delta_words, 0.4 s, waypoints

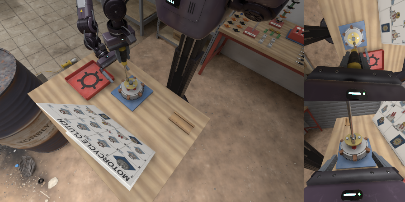R -153 603 487, 64 54 -55, -65 0 -76, 110. L -105 437 446, 0 100 0, -84 0 -53, 29. Base. Camera 1539, 4 88 47, 100 -4 0

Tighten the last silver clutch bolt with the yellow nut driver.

R right 0 L up 10 ccw 10 tipleft 1 close 29 B500500500
